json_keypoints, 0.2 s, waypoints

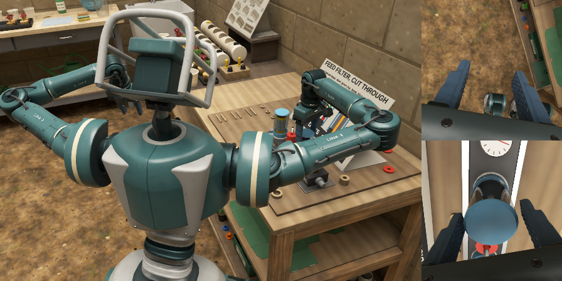R 451 -345 161, 0 1 -100, -76 64 1, 66. L 406 272 235, 34 0 -94, 0 -100 0, 51. Base. Camera -613 -270 834, 81 20 -55, 22 -98 -4
{"right": {"points": [451.2, -346.3, 280.9, 484.4, -372.4, 160.6, 418.6, -316.9, 161.2]}, "left": {"points": [365.3, 271.1, 347.7, 406.1, 236.1, 234.7, 406.0, 307.2, 234.9]}, "base": [0.0, 0.0, 0.000]}

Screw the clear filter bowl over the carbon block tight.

{"right": {"points": [451.5, -345.2, 281.0, 493.6, -348.2, 160.7, 408.1, -337.9, 161.3]}, "left": {"points": [364.1, 270.9, 347.0, 406.1, 236.2, 234.4, 405.7, 307.3, 234.7]}, "base": [0.1, 0.0, -0.001]}
